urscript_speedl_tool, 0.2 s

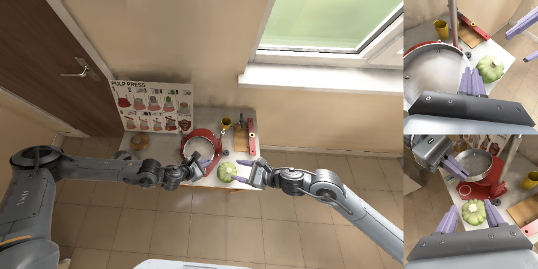R 152 625 113, -68 67 30, 41 0 91, 60. L 28 657 154, 64 65 41, 55 -1 -84, 5. Base. Head 4 66. Camera 802, 0 91 41, 100 0 0

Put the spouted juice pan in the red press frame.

speedl(in_tool([0.000, 0.000, 0.000, 0.00, 0.00, 0.00]), a=5) # right
rq_move(92) # right
speedl(in_tool([0.039, -0.116, 0.097, -0.29, -0.01, 0.25]), a=5) # left
rq_move(255) # left
set_base([0.000, 0.000, 0.00])
set_head([0.00, 0.00])
